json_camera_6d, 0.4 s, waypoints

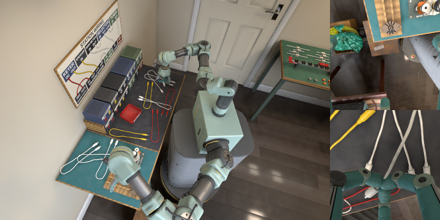R -11 -217 1495, -6 55 83, 93 -26 25, 0, tips 0 -10 131, 0 0 131, -9 4 131. L -158 300 850, -5 56 83, -6 -83 55, 142, tips 0 82 147, 71 -41 147, -71 -41 147. Base. Camera 1190, 5 -56 -83
{"right": {"position": [-0.011, -0.217, 1.495], "rotation": [-0.352, -0.791, 0.500, 0.934, -0.261, 0.246], "gripper": 0.000, "thumb": [0.000, -0.010, 0.131], "index": [0.000, 0.000, 0.131], "middle": [-0.009, 0.004, 0.131]}, "left": {"position": [-0.158, 0.300, 0.850], "rotation": [-0.997, 0.021, -0.074, -0.058, -0.830, 0.555], "gripper": 0.142, "thumb": [0.000, 0.082, 0.147], "index": [0.071, -0.041, 0.147], "middle": [-0.071, -0.041, 0.147]}, "base": [0.000, 0.000, 0.000]}

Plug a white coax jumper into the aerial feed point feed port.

{"right": {"position": [-0.021, -0.274, 1.439], "rotation": [0.151, -0.827, 0.542, 0.972, 0.223, 0.068], "gripper": 0.003, "thumb": [0.000, 0.003, 0.122], "index": [-0.017, -0.010, 0.113], "middle": [0.009, -0.004, 0.116]}, "left": {"position": [-0.158, 0.300, 0.850], "rotation": [-0.997, 0.021, -0.074, -0.058, -0.831, 0.553], "gripper": 0.142, "thumb": [0.000, 0.082, 0.147], "index": [0.071, -0.041, 0.147], "middle": [-0.071, -0.041, 0.147]}, "base": [0.000, 0.000, 0.000]}
